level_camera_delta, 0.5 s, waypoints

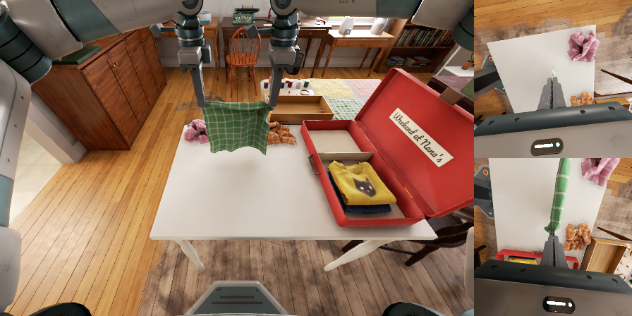R 116 310 523, 0 100 0, 0 0 100, 1. L -115 310 521, 1 100 0, 0 0 100, 2. Base. Head 0 48. Camera 587, 0 75 67, 100 0 0

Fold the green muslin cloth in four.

R502522524500500500499 L497522524500500500499 B500500500
